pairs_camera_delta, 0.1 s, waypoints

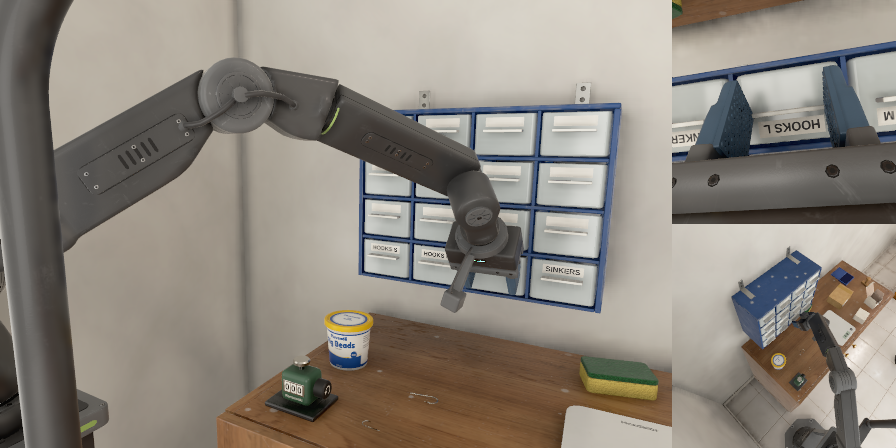R 241 83 748, 35 61 71, -86 -9 50, 55. Camera 379, 0 -99 -17

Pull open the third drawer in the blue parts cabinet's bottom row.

position x=-3 y=+0 z=-5 rotation rx=-0.2 ry=-0.3 rz=+0.4 grip=-6
